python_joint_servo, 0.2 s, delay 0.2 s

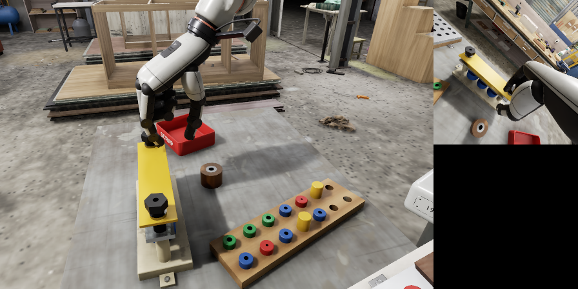R joints 45 24 88 19 48 -66, 603 -407 1000, 0 0 -100, 99 -17 0, 25, tips 21 34 176, 22 97 178, 9 62 105, -14 57 94, -30 55 85. Torso joints 477. Base. Camera 815 67 1284, -48 -71 -52, -83 56 -1
arm.servo_j([0.781, 0.412, 1.534, 0.328, 0.833, -1.157])
arm.gripper.move(0.025)
arm.move_thumb(0.021, 0.034, 0.176)
arm.move_index(0.022, 0.097, 0.178)
arm.move_middle(0.009, 0.062, 0.105)
arm.move_ring(-0.014, 0.057, 0.094)
arm.move_little(-0.030, 0.055, 0.085)
torso.move(0.477)
base.move(0.000, 0.000, 0.000)

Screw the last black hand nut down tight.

arm.servo_j([0.771, 0.557, 1.319, 0.264, 0.904, -1.115])
arm.move_index(0.021, 0.098, 0.178)
arm.move_little(-0.030, 0.055, 0.084)
